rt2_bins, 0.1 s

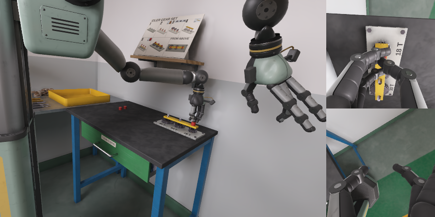R 477 -426 1067, 42 -3 -91, -9 -100 -1, 50, tips 0 -35 145, 23 102 129, 0 33 147, -23 103 129. L 658 24 876, 2 0 -100, -95 -32 -2, 0, tips 0 2 141, 23 9 140, 0 -8 145, -23 10 140. Base. Camera 36 -644 1153, 51 82 -25, 86 -49 11

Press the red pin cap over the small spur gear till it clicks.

0 128 128 128 128 128 128 154 128 128 128 128 128 128 128 128 128 128 128 128 128 128 129 128 128 128 255 128 136 134 128 122 130 128 124 129 128 121 130 128 128 128
